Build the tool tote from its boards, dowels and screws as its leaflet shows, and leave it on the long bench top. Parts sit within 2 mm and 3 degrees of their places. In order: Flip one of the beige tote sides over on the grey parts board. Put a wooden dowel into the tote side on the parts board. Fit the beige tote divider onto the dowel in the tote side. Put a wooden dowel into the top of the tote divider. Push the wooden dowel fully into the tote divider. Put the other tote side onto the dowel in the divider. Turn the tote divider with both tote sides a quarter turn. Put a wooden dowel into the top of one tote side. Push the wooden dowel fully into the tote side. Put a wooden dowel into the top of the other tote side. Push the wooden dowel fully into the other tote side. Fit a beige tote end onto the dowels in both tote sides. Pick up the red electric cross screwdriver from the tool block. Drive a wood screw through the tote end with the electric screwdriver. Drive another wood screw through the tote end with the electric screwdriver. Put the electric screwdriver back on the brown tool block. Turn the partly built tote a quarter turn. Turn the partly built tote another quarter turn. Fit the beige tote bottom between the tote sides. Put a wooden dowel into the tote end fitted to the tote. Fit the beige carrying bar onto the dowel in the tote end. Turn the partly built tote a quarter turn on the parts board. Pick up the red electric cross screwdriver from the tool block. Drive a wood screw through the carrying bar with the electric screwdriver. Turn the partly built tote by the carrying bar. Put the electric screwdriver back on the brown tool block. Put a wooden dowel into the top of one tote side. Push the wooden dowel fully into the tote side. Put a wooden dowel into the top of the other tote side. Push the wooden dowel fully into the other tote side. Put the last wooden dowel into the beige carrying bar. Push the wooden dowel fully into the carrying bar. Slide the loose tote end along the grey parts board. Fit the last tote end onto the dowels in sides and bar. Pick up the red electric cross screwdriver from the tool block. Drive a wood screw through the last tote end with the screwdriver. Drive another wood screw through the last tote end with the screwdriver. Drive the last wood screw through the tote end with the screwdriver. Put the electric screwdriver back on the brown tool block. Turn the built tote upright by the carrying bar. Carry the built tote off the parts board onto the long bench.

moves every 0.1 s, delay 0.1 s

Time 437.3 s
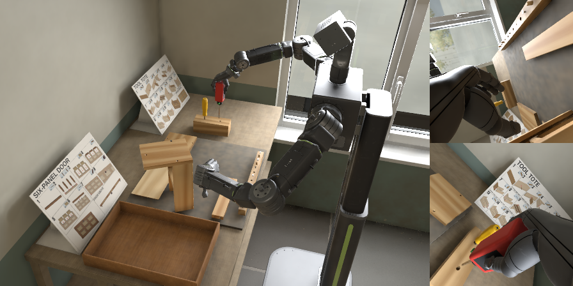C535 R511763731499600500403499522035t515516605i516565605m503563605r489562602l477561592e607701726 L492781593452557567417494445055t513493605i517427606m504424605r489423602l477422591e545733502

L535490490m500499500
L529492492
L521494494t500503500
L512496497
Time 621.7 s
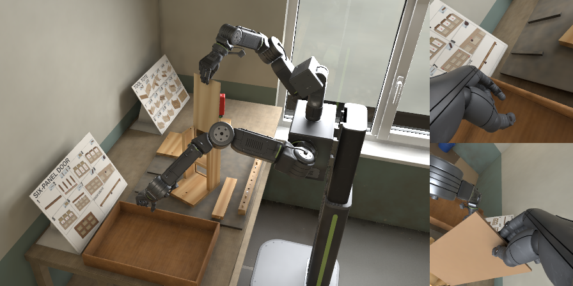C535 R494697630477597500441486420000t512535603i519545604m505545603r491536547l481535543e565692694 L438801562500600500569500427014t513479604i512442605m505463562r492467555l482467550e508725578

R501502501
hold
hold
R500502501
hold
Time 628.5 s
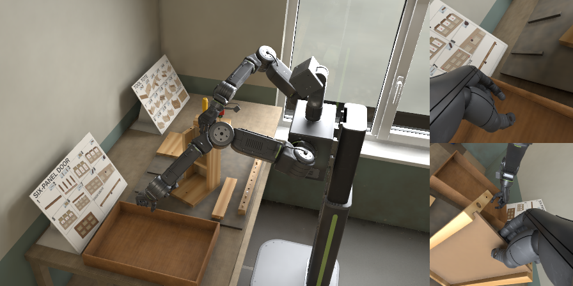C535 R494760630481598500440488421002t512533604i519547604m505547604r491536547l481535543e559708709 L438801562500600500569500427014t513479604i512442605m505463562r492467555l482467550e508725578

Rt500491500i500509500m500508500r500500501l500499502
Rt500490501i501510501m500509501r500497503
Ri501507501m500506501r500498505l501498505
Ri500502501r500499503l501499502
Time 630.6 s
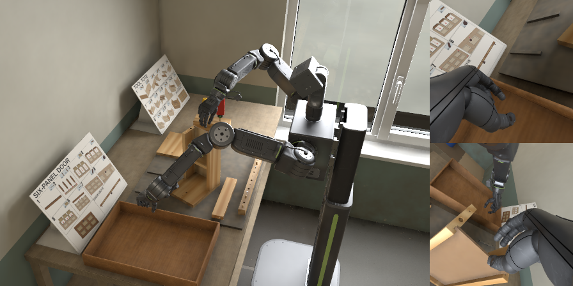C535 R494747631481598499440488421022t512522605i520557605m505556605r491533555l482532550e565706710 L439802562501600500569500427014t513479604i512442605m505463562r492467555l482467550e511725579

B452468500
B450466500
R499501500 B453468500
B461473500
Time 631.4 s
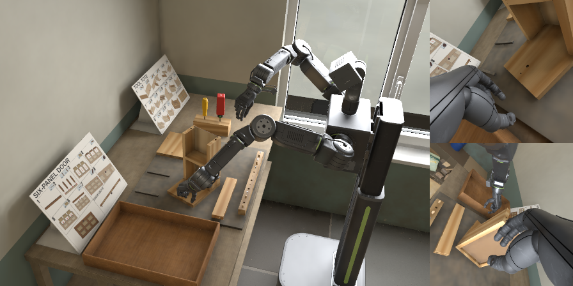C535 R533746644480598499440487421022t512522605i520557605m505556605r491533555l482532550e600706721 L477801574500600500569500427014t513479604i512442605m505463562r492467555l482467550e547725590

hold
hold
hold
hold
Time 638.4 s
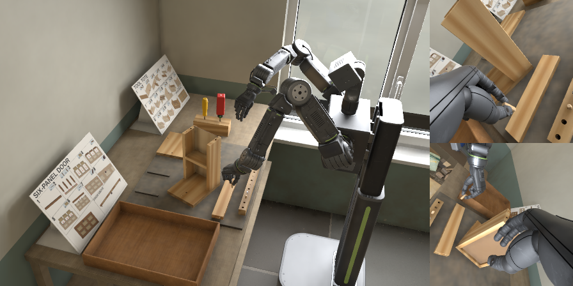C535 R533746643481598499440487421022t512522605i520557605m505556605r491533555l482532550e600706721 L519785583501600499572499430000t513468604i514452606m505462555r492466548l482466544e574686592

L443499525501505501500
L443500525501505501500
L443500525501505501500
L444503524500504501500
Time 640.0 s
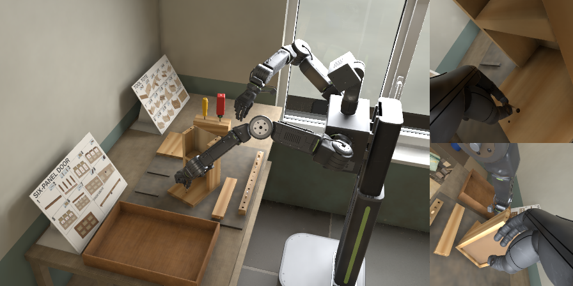C535 R532746643481598499440487421022t512522605i520557605m505556605r491533555l482532550e600705721 L472809603500600500562500422000t513468604i514452606m505462555r492465548l482466544e547728597

hold
L502501499501500501500
L502502499501500502500
L502504499502500503500
L501506500503500503500
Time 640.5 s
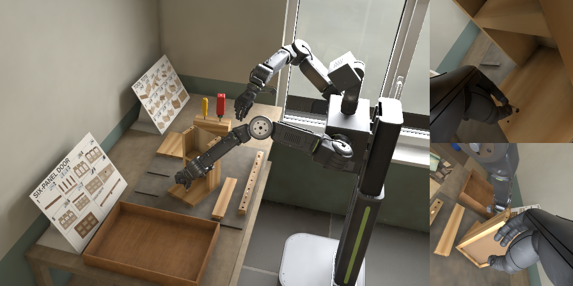C535 R532746643481598499440487421022t512522605i520557605m505556605r491533555l482532550e600706721 L472810603499600501562501422000t513468604i514452606m505462555r492465548l482466544e547728597

L501506500503500503500
L501506500
L501504500
L502503500
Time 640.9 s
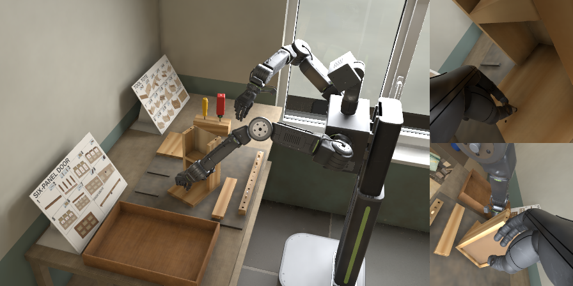C535 R532746643481598499440487421022t512522605i520557605m505556605r491533555l482532550e600706721 L472812603496600504562506422000t513468604i514452606m505462555r492465548l482466544e547729596

L502501500
hold
hold
hold
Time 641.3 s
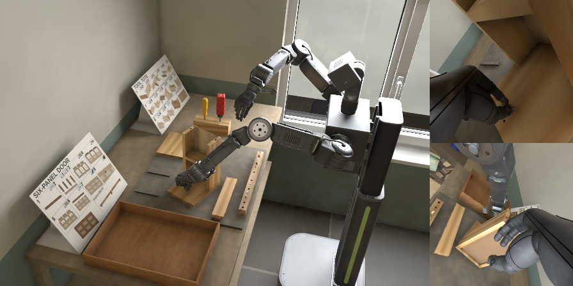C535 R533746643481598499440487421022t512522605i520557605m505556605r491533555l482532550e600706721 L472813603496600504562506422000t513468604i514452606m505462555r492465548l482466544e547730596

hold
L501500500
hold
L501501499
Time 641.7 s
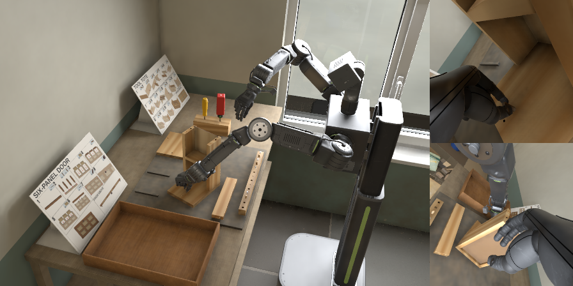C535 R532746643481598499440487421022t512522605i520557605m505556605r491533555l482532550e600706721 L472813603496600504562506422000t513468604i514452606m505462555r492465548l482466544e547730596

hold
hold
hold
hold
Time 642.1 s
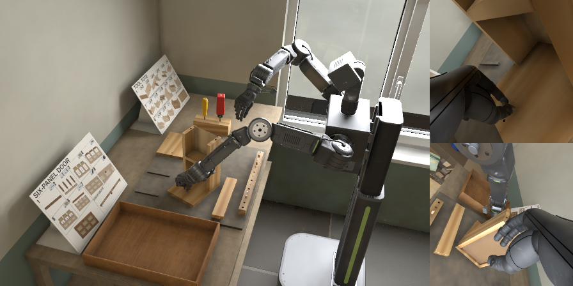C535 R533746643481598499440487421022t512522605i520557605m505556605r491533555l482532550e600706721 L472813603496600504562506422000t514468604i514452606m505462555r492465548l482466544e547730596

L501499500
L501498500
L501496500501500500500t502492498r500499500
L501495500
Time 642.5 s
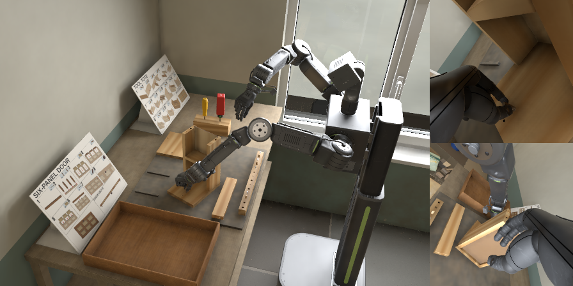C535 R532746643481598499440487421022t512522605i520557605m505556605r491533555l482532550e600706721 L472813603496600504562506422000t513468604i514452606m505462555r492465548l482466544e547730596

L501495500
L502495500
L502496500
hold
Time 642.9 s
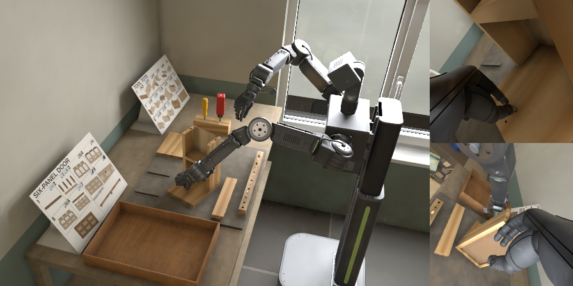C535 R532746643481598499440487421022t512522605i520557605m505556605r491533555l482532550e600706721 L472812603496600505562506422000t514468605i514452606m505462554r492465548l482466544e547729596

hold
hold
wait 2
L501500500499500500500
L501501500498500500500
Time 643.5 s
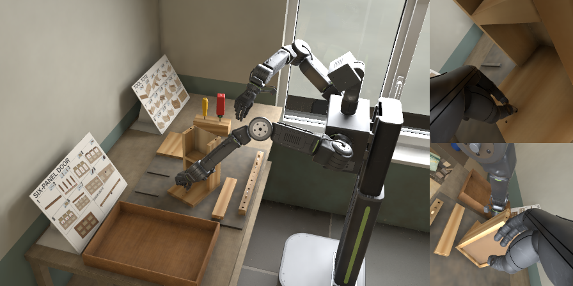C535 R532746643481598499440487421022t512522605i520557605m505556605r491533555l482532550e600706721 L472811603496600505562506422000t514468605i514452606m505462554r492464548l482466544e547729596

L501502500
L501502500
L501502500
hold
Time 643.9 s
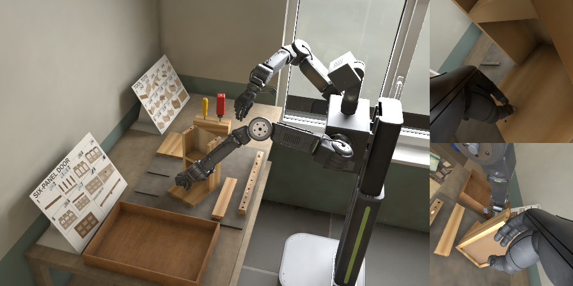C535 R532746643481598499440487421022t512522605i520557605m505556605r491533555l482532550e600706721 L472812603496600503562505422000t514468605i514452606m505462554r492464548l482466544e547730597

hold
hold
hold
L501500500
L501501500t500491497i501508497
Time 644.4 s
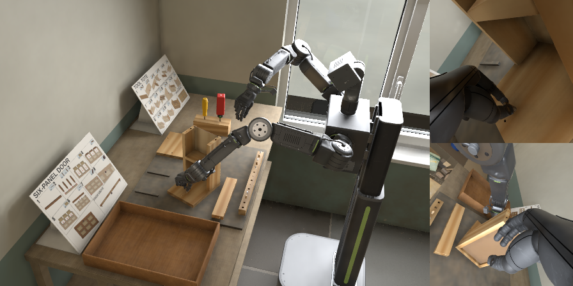C535 R532746643481598499440487421022t512522605i520557605m505556605r491533555l482532550e600706721 L472813603496600503562505422000t515468605i514452606m505462554r492464548l482466544e547730597

hold
L501501500
L501501500t500493498i501506498
Lt500498500i500502500
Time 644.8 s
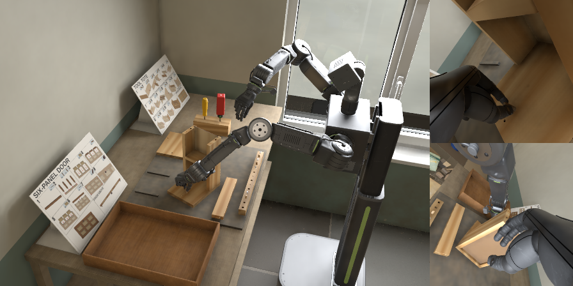C535 R533746643481598499440487421022t512522605i520557605m505556605r491533555l482532550e600706721 L472813603496600503562505422000t514468605i514453606m505462554r492464548l482466544e547730597

Lt500501500i500499500
Lt500501500i500499500
L501500500t500502500i500498500
Lt501502500i500497500
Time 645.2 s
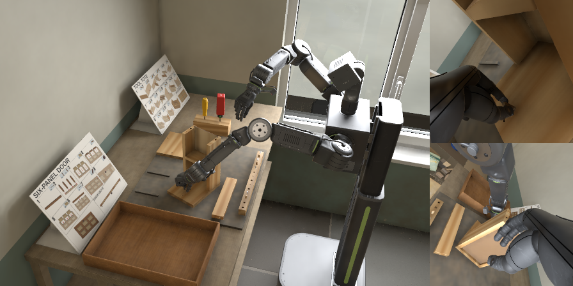C535 R532746643481598499440487421022t512522605i520557605m505556605r491533555l482532550e600706721 L472813603496600503562505422001t514470605i514451606m505462554r492464548l482466544e547731597

Lt500505500i499495500m500500501r500500501l500500501
Lt499508499i499492499m500501504r500500503l500501503
Lm500500503l500501503
Lm500501505r500500503l500500503
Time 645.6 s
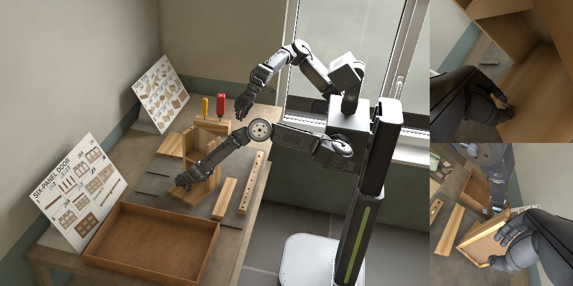C535 R532746643481598499440487421022t512522605i520557605m505556605r491533555l482532550e600706721 L472813603496600503562505422008t514475605i513446606m505462556r492465549l482466545e547731597

Lt499502500l500500502
Lm500501503r500500502
Lm500500502l500500501
L501496500r500500501
L502493500r500500501l500500501
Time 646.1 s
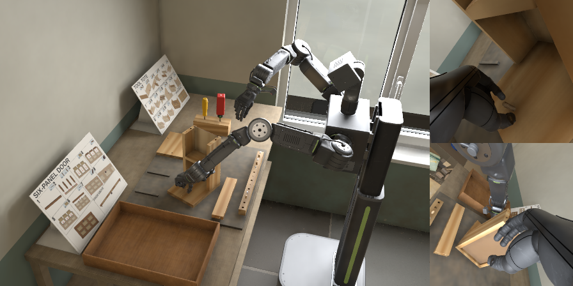C535 R532746643481598499440487421022t512522605i520557605m505556605r491533555l482532550e600706721 L472813603496600503562505422014t513479604i513442605m505464561r492465553l482467549e547731597

L503488499499500500500
L504486497499500499500r500501501l501500501
L506487494498500498500
L508490492498500498500e502490497
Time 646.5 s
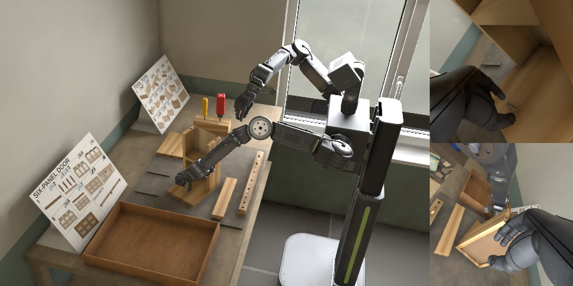C535 R532746643481598499440487421022t512522605i520557605m505556605r491533555l482532550e600706721 L472811603496600503562505422014t513479604i513442605m505464562r492465554l482467550e547728597

L509495492498500498500r500501501
L508498493498500498500l500501500
L506499496
hold
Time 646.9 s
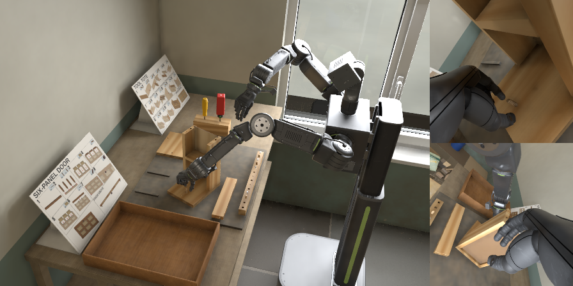C535 R532746643481598499440487421022t512522605i520557605m505556605r491533555l482532550e600705721 L475808600499600500562501422014t513479604i513442605m505464562r492466555l482467550e548725597

hold
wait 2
L501500500
L502501500
L502503500
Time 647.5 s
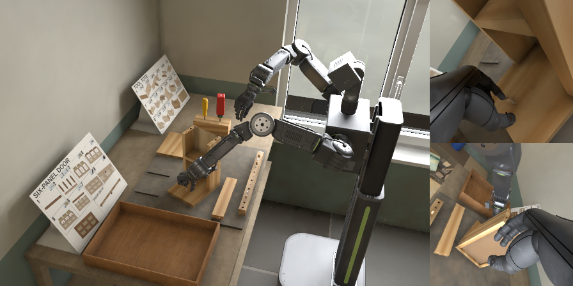C535 R532746643481598499440487421022t512522605i520557605m505556605r491533555l482532550e600705721 L475808599499600500562500422014t513479604i513442605m505464562r492466556l482468550e548725597

L503504499
L502505499
L502505499
L501506500
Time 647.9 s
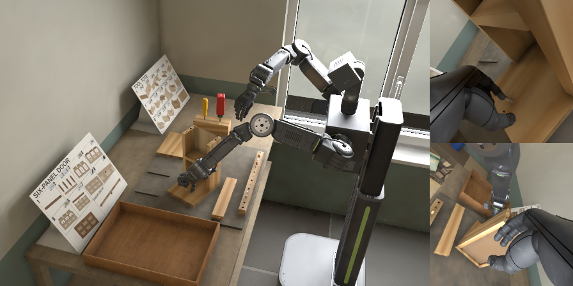C535 R532746643481598499440487421022t512522605i520557605m505556605r491533555l482532550e600705721 L476810599499600500562500422014t513479604i513442605m505464562r492466556l482468550e548725597

L501507500
L501509500
L502510500i500500501
L502511499
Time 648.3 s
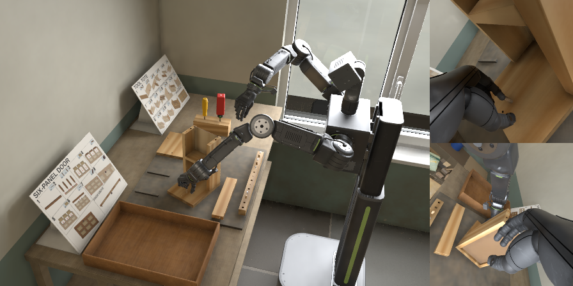C535 R533746643481598499440487421022t512522605i520557605m505556605r491533555l482532550e600705721 L476811599499600500562501422014t513479604i513443604m505464562r492466556l482468550e548727597

L502512499
L501513499
L501515499i500499501
L502516499
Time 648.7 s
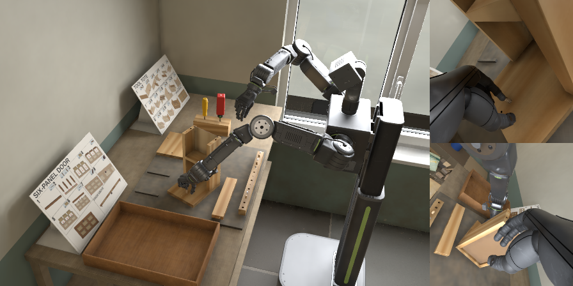C535 R533746643481598499440487421022t512522605i520557605m505556605r491533555l482532550e600706721 L476812600498600501562502422013t513479604i512444605m505464562r492466556l482468550e547728596

L502518498
L499501499500500500500i500497502
Li500496502
hold
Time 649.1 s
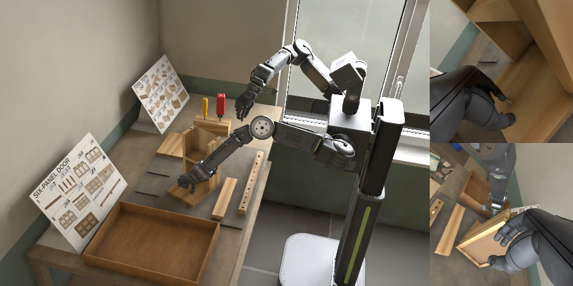C535 R533746643480598499440487421022t512522605i520557605m505556605r491533555l482532550e600706721 L475812600497600501562503422013t513479604i513444605m505464562r492466556l482468550e547728596

L500502499499500499500i500494501
hold
Li499492501
L501502500i498492501
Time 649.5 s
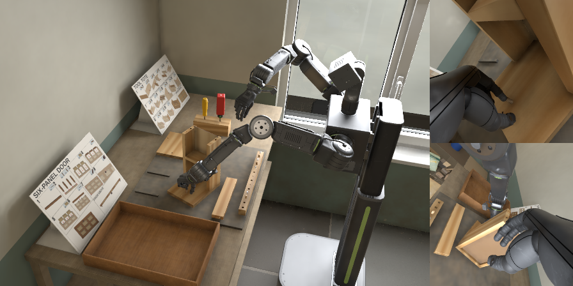C535 R533746643481598499440487421022t512522605i520557605m505556605r491533555l482532550e600706721 L475812600498600501562503422013t513479604i514445605m505463562r492466556l482468550e547728596

L501500500
L501496500i498492501
L500490500i498492501
L501482500i499500500
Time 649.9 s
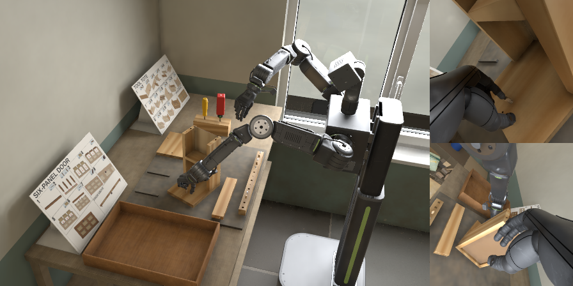C535 R532746643481598499440487421022t512522605i520557605m505556605r491533555l482532550e600706721 L475812600498600501562502422016t513479604i512439606m505463562r492466556l482468550e547727597

L502478500i500504499e503487499
L502479500i501505499e503488498
L501485500e502492497
L501492500
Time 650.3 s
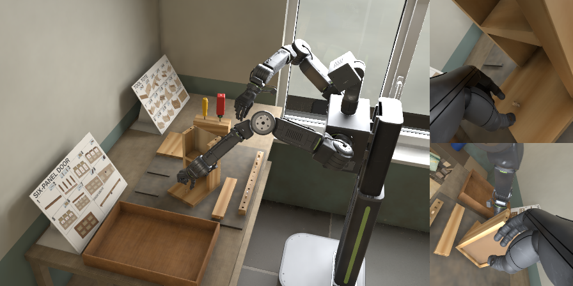C535 R533746643481598499440487421022t512522605i520557605m505556605r491533555l482532550e600705721 L475805600498600501562502422015t513479604i512441605m505463562r492466556l482468550e549723597

hold
hold
hold
L502495495500499500500
L503490489500497500500
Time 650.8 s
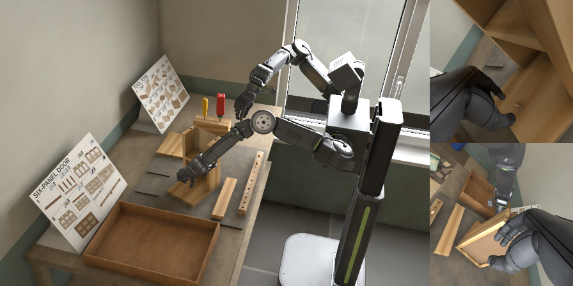C535 R532746643481598499440487421022t512522605i520557605m505556605r491533555l482532550e600705721 L475804600498600501562502422014t513479604i513442605m505463562r492466556l482468550e549722597

L506481480500494500500e504484493
L509473472500491500500e507477491
L510466464500488500500e510472490
L512462459500487499500e511473490
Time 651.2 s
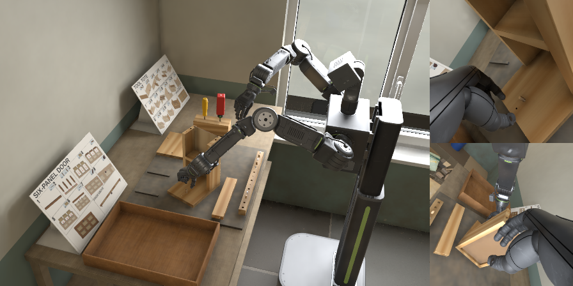C535 R532746643481598499440487421022t512522605i520557605m505556605r491533555l482532550e600705721 L476800595498600501566502425014t513479604i513442605m505463562r492466556l482468550e551717595

L512460457500486499500e511474490
L512460457500486499500e512475490
L511460456500486499500
L512459456499486499500
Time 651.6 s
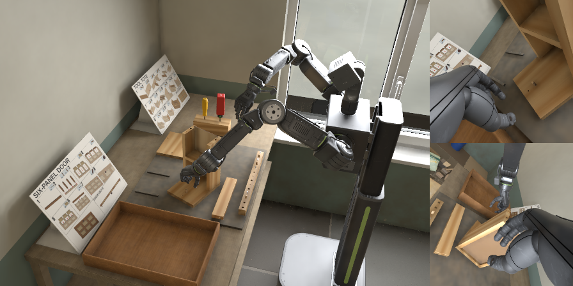C535 R532746643481598499440487421022t512522605i520557605m505556605r491533555l482532550e600705721 L480785580498600501578502437014t513479604i513442605m505463562r492466556l482468550e555706591

L512459456499486499500
L512459457499486499500
L512460457500486499500
L512460458500486500500e510486487
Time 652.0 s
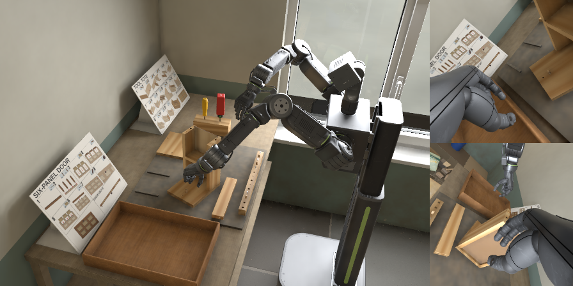C535 R532746643481598499440487421022t512522605i520557605m505556605r491533555l482532550e600705721 L483772564499600500587501451014t513479604i513442605m505463562r492466556l482468550e559699588

L511462459500487500500e509488487
L510465463500488500500e507490488
L508473471499491499500e504494492
L506481480499494499500
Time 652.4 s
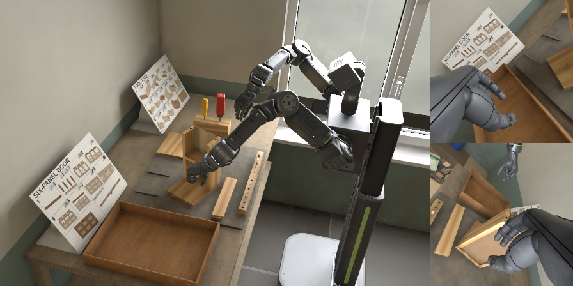C535 R532746643481598499440487421022t512522605i520557605m505556605r491533555l482532550e600706721 L486758550499600501594501466014t513479604i513442605m505463562r492466556l482468550e563694584

L504489490
hold
hold
hold
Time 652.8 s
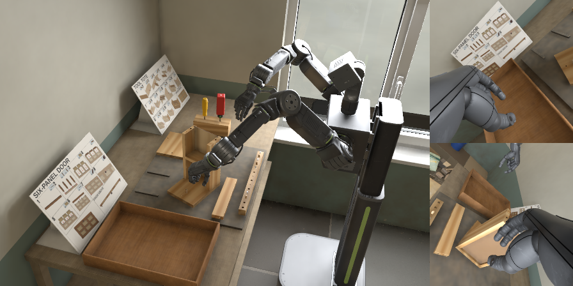C535 R532746643481598499440487421022t512522605i520557605m505556605r491533555l482532550e600705721 L488754545500600500596500471014t513479604i513442605m505463562r492466556l482468550e564693582

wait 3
L501499501
hold
hold
B501503500
B503511500
B506523500
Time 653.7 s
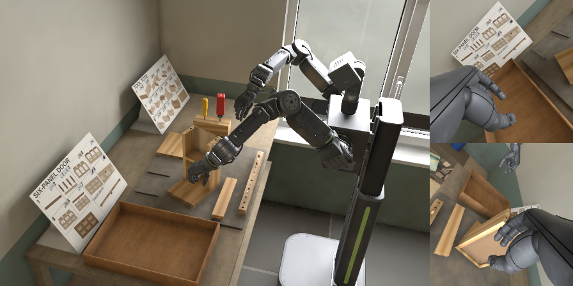C535 R532746643481598499440487421022t512522605i520557605m505556605r491533555l482532550e600705721 L488753545500600500596500471014t513479604i513442605m505463562r492466556l482468550e564693582

B509535500
B512545500
B515554500
B517560500
